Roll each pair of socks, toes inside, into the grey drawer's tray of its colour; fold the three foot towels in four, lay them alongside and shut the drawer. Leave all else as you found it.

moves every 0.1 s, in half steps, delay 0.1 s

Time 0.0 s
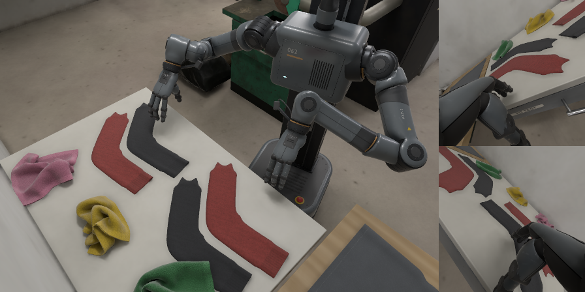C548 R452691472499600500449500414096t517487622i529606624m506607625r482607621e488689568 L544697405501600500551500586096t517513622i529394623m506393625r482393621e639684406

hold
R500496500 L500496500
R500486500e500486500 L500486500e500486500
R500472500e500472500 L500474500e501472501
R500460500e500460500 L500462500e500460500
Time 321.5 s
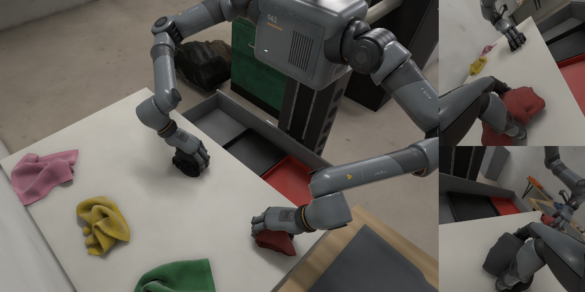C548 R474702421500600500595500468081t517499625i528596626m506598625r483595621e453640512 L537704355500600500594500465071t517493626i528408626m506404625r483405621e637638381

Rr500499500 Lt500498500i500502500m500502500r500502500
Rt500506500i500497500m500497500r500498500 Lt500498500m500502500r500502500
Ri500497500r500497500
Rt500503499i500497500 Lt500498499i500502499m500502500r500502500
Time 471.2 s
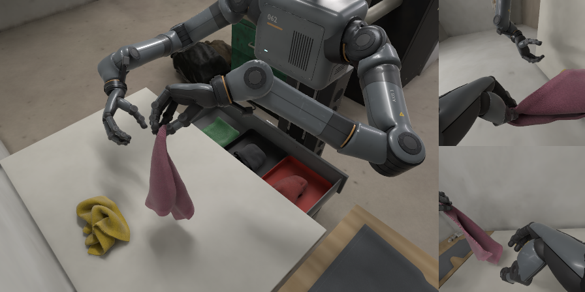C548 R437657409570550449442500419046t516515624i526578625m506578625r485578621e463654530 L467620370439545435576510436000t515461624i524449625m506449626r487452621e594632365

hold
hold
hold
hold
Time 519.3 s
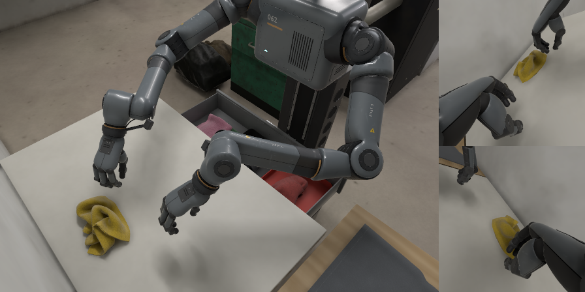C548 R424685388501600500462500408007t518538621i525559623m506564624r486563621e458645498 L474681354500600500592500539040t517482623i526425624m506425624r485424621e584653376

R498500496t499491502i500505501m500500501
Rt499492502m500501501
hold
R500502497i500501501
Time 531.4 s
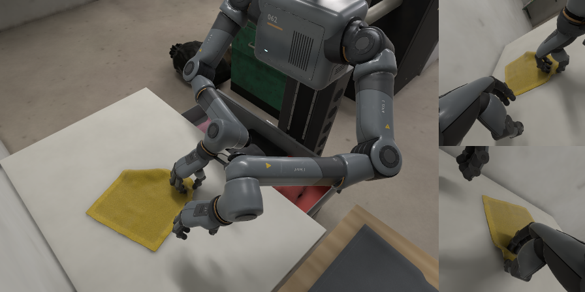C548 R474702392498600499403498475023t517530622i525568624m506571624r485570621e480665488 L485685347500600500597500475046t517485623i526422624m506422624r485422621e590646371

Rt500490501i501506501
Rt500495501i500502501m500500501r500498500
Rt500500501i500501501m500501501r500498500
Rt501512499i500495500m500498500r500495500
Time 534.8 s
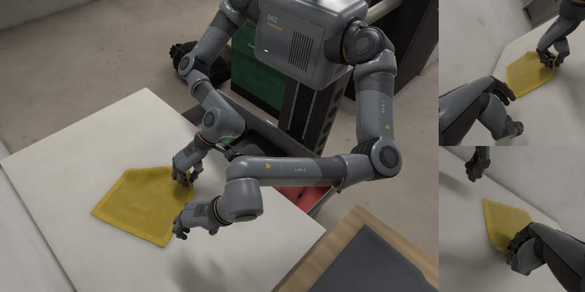C548 R473699397500600500408500461002t519543621i525562624m506561624r487556621e475665494 L485685347500600500597500475046t517485623i526422624m506422624r485422621e590646371

R483498544501474499500
R482498549501472499500
R480498547500472500500
R480498545500474500500
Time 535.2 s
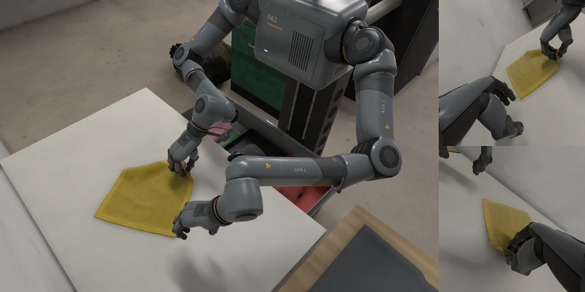C548 R470698407500600500418500443002t519543621i525562624m506561624r487556621e470664507 L485685347500600500597500475046t517485623i526422624m506422624r485422621e590646371

R480498542500474500500e477476563
R480498539500474500500e478472562
R479500535500474497500e481472559
R476502535500472497500e485468557
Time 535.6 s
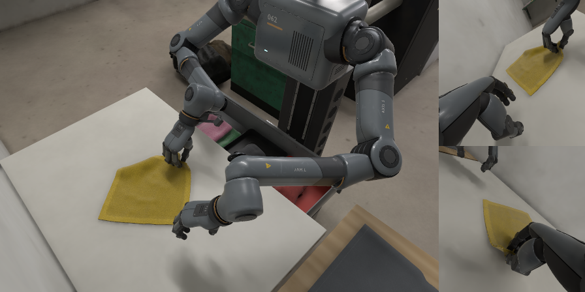C548 R465698416500600500431500428001t519543621i525562624m506561624r487556621e465659522 L485685347500600500597500475046t517485623i526422624m506422624r485422621e590646371

R474502536500472500500
R473498538500472500500
R474500536500472500500
R474500531500474500500
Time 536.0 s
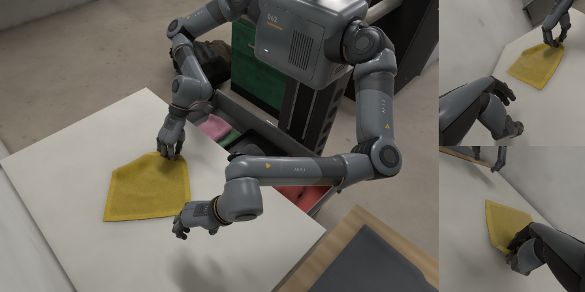C548 R460698424500600500448500415001t519543620i525562624m506560624r487556621e462652534 L485685347500600500597500475046t517485623i526422624m506422624r485422621e590646371

R477500528500478500500
R480500522499482499500
R485500516499486499500
R492500509
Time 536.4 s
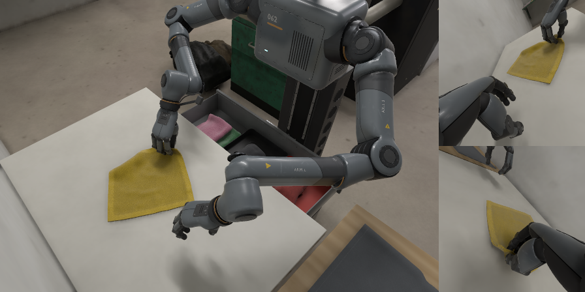C548 R455698429500600500462500408001t519543620i525562624m506560624r487556621e461644542 L485685347500600500597500475046t517485623i526422624m506422624r485422621e590646371

hold
hold
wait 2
L493502516500502500500
L488506533500506500500
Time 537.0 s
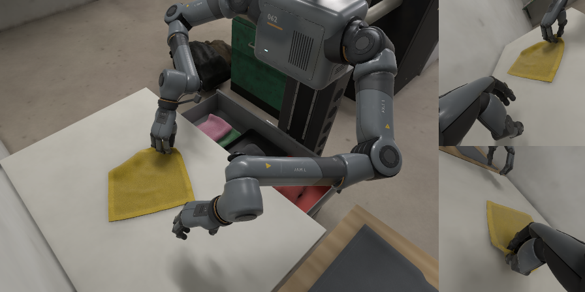C548 R455698430500600500463500407001t519543620i525562624m506560624r487556621e460643543 L485685347500600500597500475046t517485623i526422624m506422624r485422621e590646371

L485510549499508501500
L479512557499508501500
L477516563500510500500
L475516567501512501500
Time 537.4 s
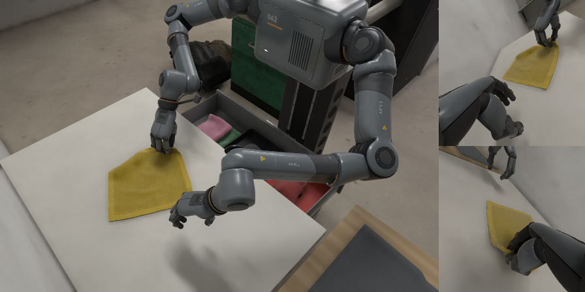C548 R455698430500600500463500407001t519543620i525562624m506560624r487556621e460643543 L482686357499600500595500470046t517485623i526422624m506422624r485422621e589648372

L475518570501512501500
L475518570501510501500
L475520567501510501500
L477520563500510500500
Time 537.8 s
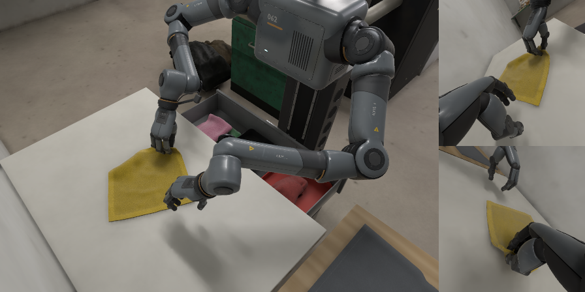C548 R455698430500600500463500407001t519543620i525562624m506560624r487556621e460643543 L476690372499600501593501462046t517485623i526422624m506422624r485422621e586652375

L482520554500508500500
L485518546501508501500
L488518533501506501500
L492518520
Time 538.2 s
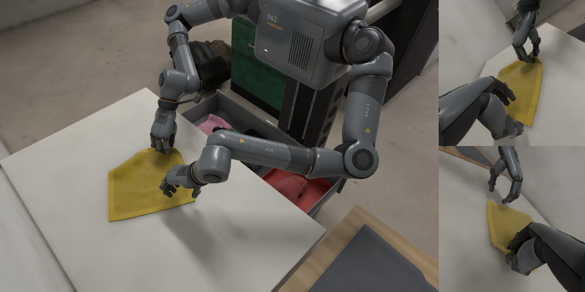C548 R455698430500600500463500407001t519543620i525562624m506560624r487556621e460643543 L472695384499600501590502456046t517485623i526422624m506422624r485422621e582655378

L497518509
L500518503
L500520500
L500520500
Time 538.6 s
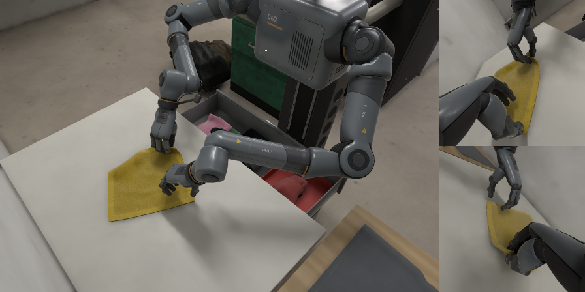C548 R455698430500600500463500407001t519543620i525562624m506560624r487556621e460643543 L471699386498600501589502455046t517485623i526422624m506422624r485422621e581656379

L500518500
L500516500
L500514500
L500510500
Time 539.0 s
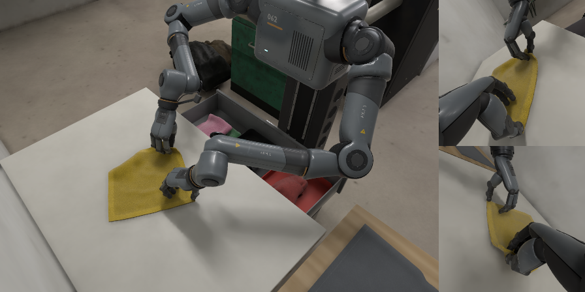C548 R455698430500600500463500407001t519543620i525562624m506560624r487556621e460643543 L471703386498600501589502455046t517485623i526422624m506422624r485422621e581657380

L500506500
hold
Lm500499500
L500502500500502500500
hold
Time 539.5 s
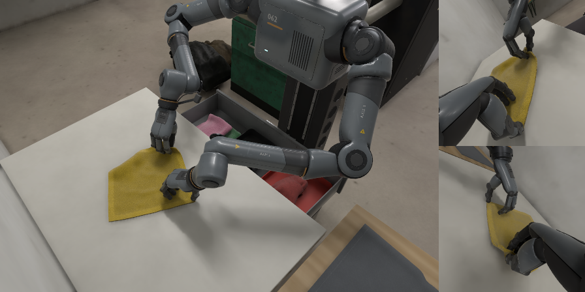C548 R455698430500600499463500407001t519543620i525562624m506560624r487556621e460643543 L471704386498600501589502455046t517485623i526422624m506422624r485422621e581658381

hold
R501500499 Lt500498500i500502500m500502500r500502500
R501502496 Lt501491500i500504500r500505500
R501502493 Lt501481497i499510499m500505499
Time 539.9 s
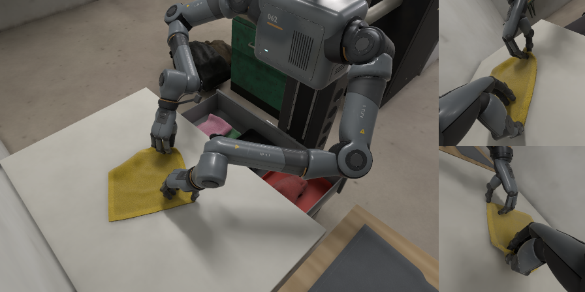C548 R455698429500600499463500407001t519543620i525562624m506560624r487556621e460643543 L471704387498600501589502454045t517484623i526423624m506423624r485423621e581658381

Lt502473494i499514498m500508499r500505500
R501500496 Lt502477493i499514497m500509498r500505500
R503500494 Lt501484496i499511498m500509499r501506500
R503500494500502500500 Lt501491498i499508498m500508499r501507500
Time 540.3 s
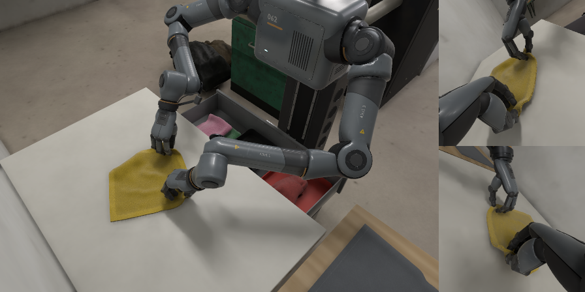C548 R455698428500600500463500407001t519543620i525562624m506560624r487556621e460644542 L471704387498600501589502454008t519458618i525437622m506431623r485429621e581658381

R503502494 Lr501506500
R503502494 Lt500495499i499508499m500505500r501506500
R503500494 Lt500495499m500504500r500505500
R501500496 Lt501493498i499509498m500504500r500504500
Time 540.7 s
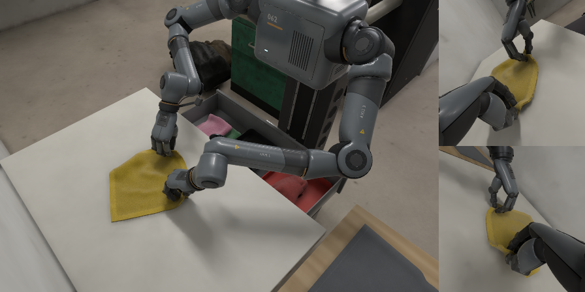C548 R455698427500600500462500407001t519543620i525562624m506560624r487556621e460645541 L471704387498600501589502454001t518456619i525439623m506438623r486437621e581658381

R501502496 Lt501492497i499510497m500504499r500504500
R503502494500502500500 L501502499t501492497m500504499r500504500
R501500493 Lt501491497i499510497m500504499
R501500493 Lt501489495i499511496m500505499r500502500
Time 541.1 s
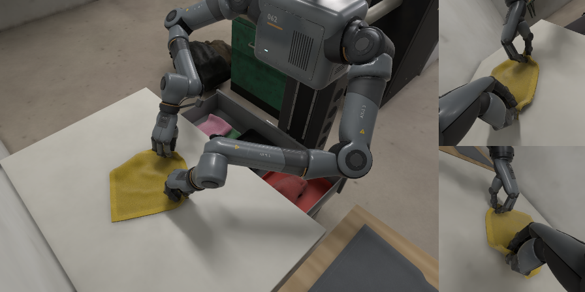C548 R456699426500600500462500408001t519543620i525562624m506560624r487556621e460646540 L471704386498600501589502454000t518456619i525440623m506441623r486442621e581658381

R501500496 Lt502488495i499512496r500502500
R501500496 Lt502488495m500505499
R503500494 Lr500502500
R501500496 Lt502490496i499509497m500505498r500502500
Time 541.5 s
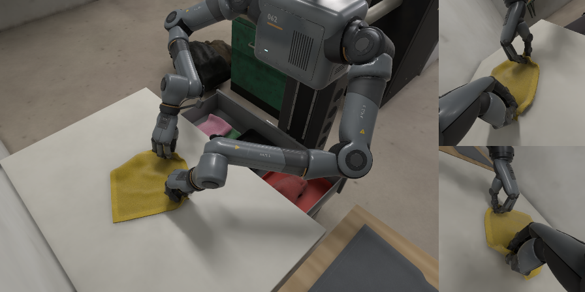C548 R456699425500600500461500408001t519543620i525562624m506560624r487556621e460646538 L471704386498600501589502454000t518452618i524444623m506443623r487444621e581658381

Li499510497
R500500500500502500500 Lt502490496
Lt502489495i499511496m500505498r500501500
Lr500502500
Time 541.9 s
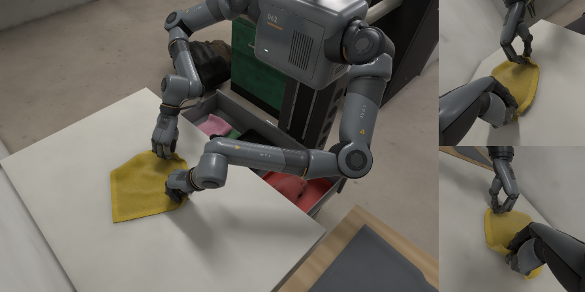C548 R456699424500600500461500408001t519543620i525562624m506560624r487556621e460647538 L471704386498600501589502454000t517452619i524444624m506444623r487445621e581658381

Lm500505499
Lt503488495
Li499511495
hold
Li499512495m500505498r500501500
Lt503487494
R499498499 L500498500500498500500
R497496497500498500500 L501494499500496500500
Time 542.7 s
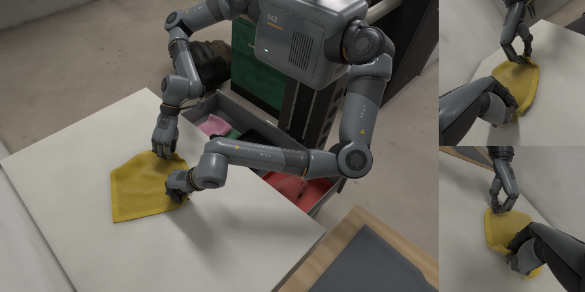C548 R456699424500600500461500408001t519543620i525562624m506560624r487556621e460647538 L471704386498600501589502454000t517452619i524445624m506445623r487448621e581658381

R494490497499498501500 L501486496500492500500
R491484497497498503500 L500476494500490503500
R489478495496496502500 L498468493500488503500e510492490
R488476492496496502500 L500464492500488503500
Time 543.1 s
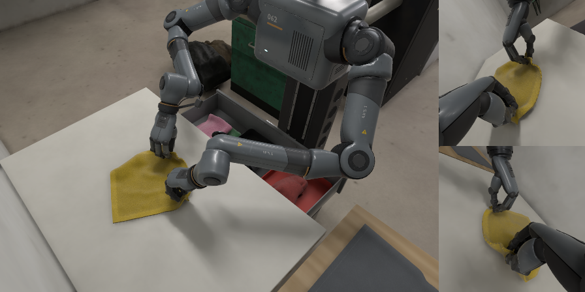C548 R455696424499600498462498407001t519543620i525562624m506560624r487556621e460646538 L471701385497600501592503460000t516452619i524445624m506445624r487448621e582658380

R487472491494496503500 L498460490502486504500
R484466485493496502500 L498456487503484506500
R479456478492496503500 L497448483502482507500
R476446472490496505500 L497440480502480510500
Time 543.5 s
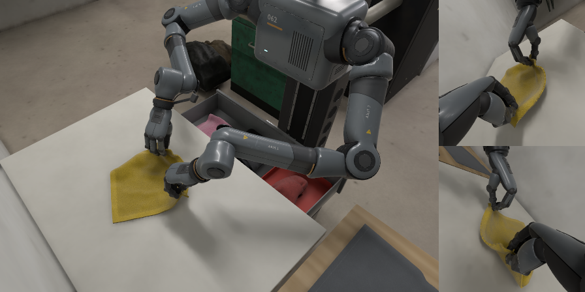C548 R451689421498600494465493407001t519544620i525562624m506560624r487556621e458643538 L471691383494600502595507471000t516452619i524445624m506445624r487448621e584656378

R474440470487494505500e485476489 L496436475505480513500
R472434466486494503500e485474486 L495432473503478514500
R472432466486496503500e487478485 L493430475503478514500
R473434467487496505500 L494430478502480513500
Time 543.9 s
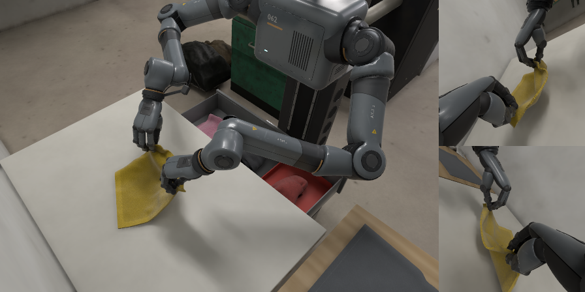C548 R446676413495599484469484406001t519544620i525562624m506560624r487556621e456639535 L469677378484599502598516487000t516452619i524445624m506445624r487448621e587655377

R475436471487496505500 L494434478500482511500
R478436471489498503500 L491432478500482511500
R478434471490498505500 L491432478500484511500
R479432472490498505500 L489430479499484510500
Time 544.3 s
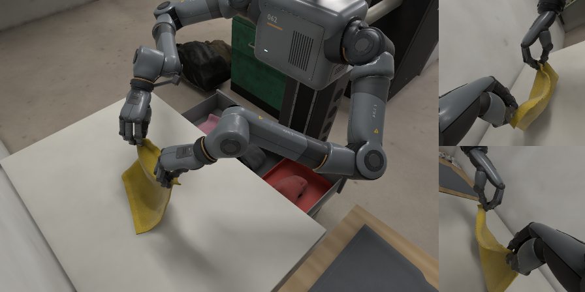C548 R440662407493597476472475407001t519544620i525562625m506560624r487556621e453635531 L467662373475597500597525500000t516452619i524445623m506445624r487448621e587654376

R479430472489498503500 L492430479499484510500m500506497
R478430474490498502500 L491428480498484511500
R479434475492498503500 L491434480499486510500
R482440478492500503500 L491440483499488507500
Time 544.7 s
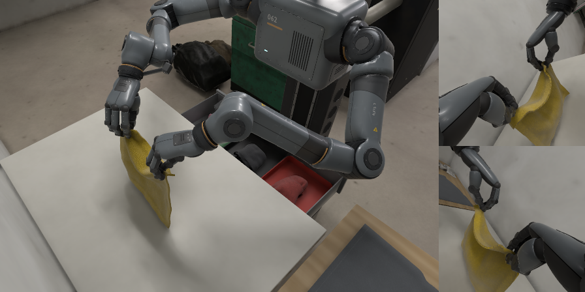C548 R436646401491595469474468409001t519544620i525562625m506560624r487556621e451631526 L465647368468595496594533511000t516452619i524445623m506445624r487448621e584651375

R487450482493500502500 L492450485499490507500
R490460485493498502500 L494458489499492507500
R493474490 L496474493499494504500
R497488497 L499488499
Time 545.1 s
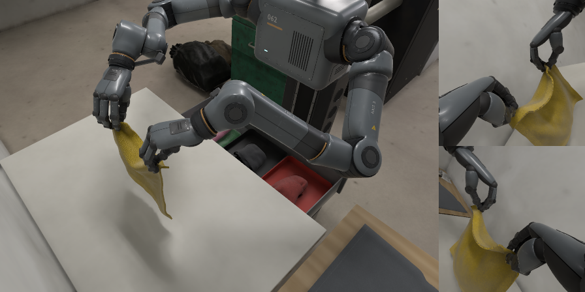C548 R433636397490593464475463410001t519544620i525562625m506560624r487556621e449628522 L463636365463593493591537518000t516452619i524445623m506445624r487448621e580648374

R500498500 L500498500
hold
hold
hold
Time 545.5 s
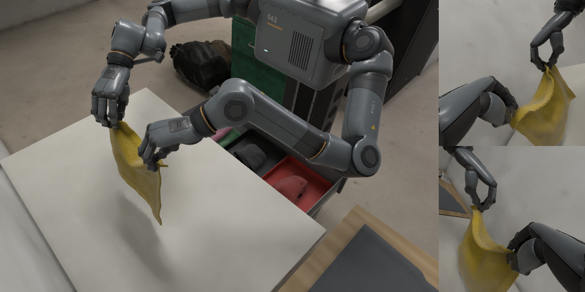C548 R433636396490593464475463411001t519544620i525562625m506560624r487556621e449627522 L463636365463593493591537518000t516452619i524445623m506445624r487448621e580647373

hold
hold
hold
hold
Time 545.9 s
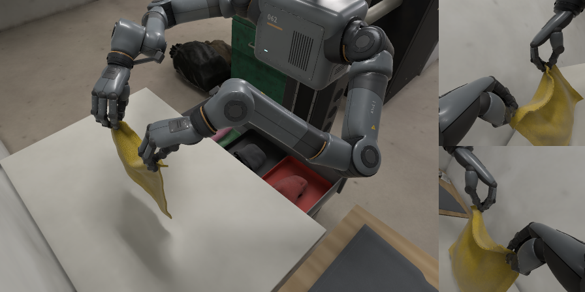C548 R433636396490593464475463411001t519544620i525562625m506560624r487556621e449628522 L463636365463593493591537518000t516452619i524445623m506445624r487448621e580647373

hold
hold
hold
hold
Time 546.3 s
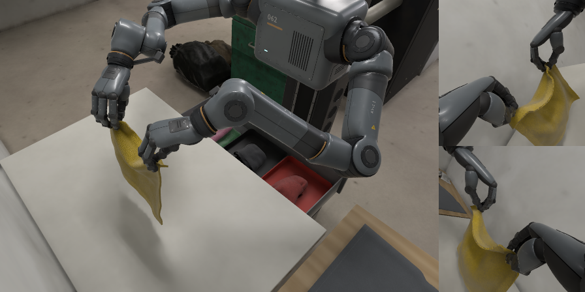C548 R433636396490593464475463411001t519544620i525562625m506560624r487556621e449628522 L463636365463593493591537518000t516452619i524445623m506445624r487448621e580647373

hold
hold
hold
hold
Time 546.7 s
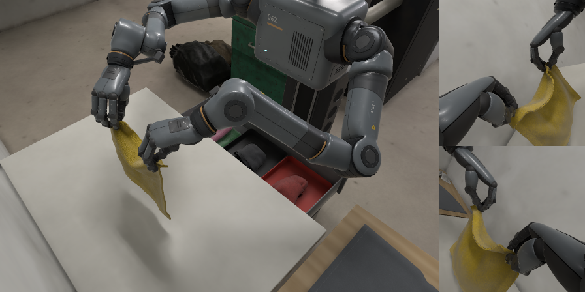C548 R433636396490593464475463411001t519544620i525562625m506560624r487556621e449628522 L463636365463593493591537518000t516452619i524445623m506445624r487448621e580647373

hold
hold
hold
hold
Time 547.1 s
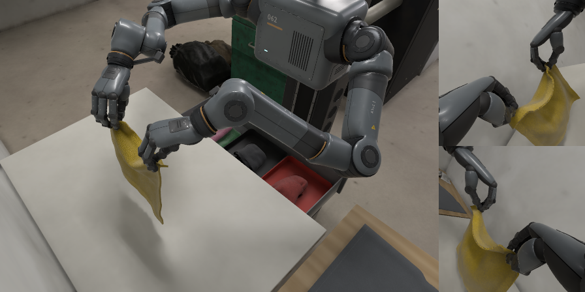C548 R433636396490593464475463411001t519544620i525562625m506560624r487556621e449628522 L463636365463593493591537518000t516452619i524445623m506445624r487448621e580647373

hold
hold
hold
hold
